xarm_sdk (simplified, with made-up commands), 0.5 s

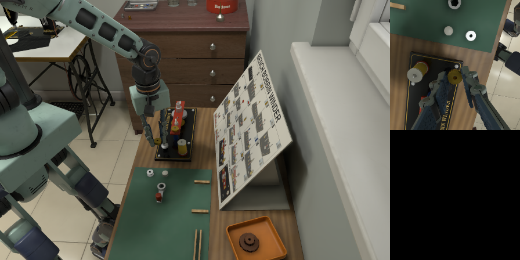R 339 235 897, 0 0 -100, -65 -76 0, 24. Base. Camera 766 -279 1512, -37 65 -67, 89 46 -4
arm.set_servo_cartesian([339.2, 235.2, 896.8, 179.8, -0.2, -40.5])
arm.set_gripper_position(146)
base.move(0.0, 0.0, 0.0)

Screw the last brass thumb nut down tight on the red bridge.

arm.set_servo_cartesian([312.8, 348.9, 931.2, 180.0, 0.2, 2.4])
arm.set_gripper_position(1)
base.move(-0.2, 0.0, 0.0)
